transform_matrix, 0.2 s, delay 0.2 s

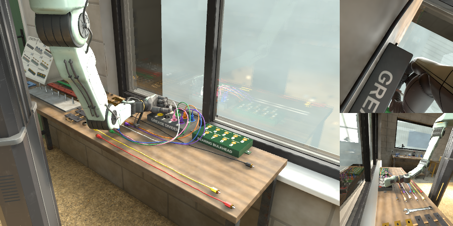R 504 553 57, 97 -16 -21, 16 99 -1, 0, tips 21 42 128, 25 68 132, 8 55 75, -14 52 68. Base. Camera 182 -883 742, 19 88 -44, 98 -21 0
matrix: -0.208 0.158 0.965 0.504 0.024 0.987 -0.157 0.553 -0.978 -0.009 -0.209 0.057; gripper: 0.000; thumb: 0.021 0.042 0.128; index: 0.025 0.068 0.132; middle: 0.008 0.055 0.075; ring: -0.014 0.052 0.068
base: 0.000 0.000 0.000

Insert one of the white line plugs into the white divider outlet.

matrix: -0.210 0.159 0.965 0.506 0.020 0.987 -0.159 0.551 -0.978 -0.014 -0.210 0.044; thumb: 0.028 0.073 0.109; index: 0.031 0.038 0.108
